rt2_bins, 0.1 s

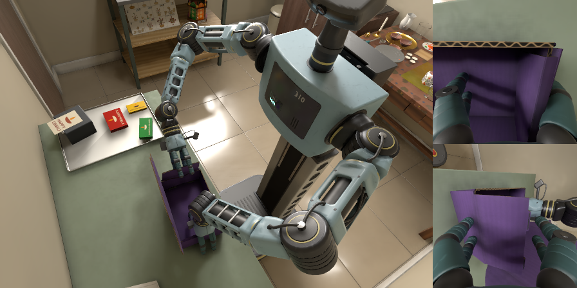R 416 -78 912, 9 84 -53, 7 53 85, 99, tips 18 -58 131, 19 57 131, -19 57 131, -19 -58 131. L 437 107 813, 0 -2 -100, 11 99 -2, 112, tips 19 66 131, 19 -67 131, -19 -67 131, -19 66 131. Base. Camera 586 358 1723, -33 -49 -81, -88 48 7

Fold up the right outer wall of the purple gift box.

0 126 113 130 127 127 128 68 128 128 128 128 128 128 128 128 128 128 128 128 128 128 128 128 128 128 0 128 128 128 128 128 128 128 128 128 128 128 128 128 128 128
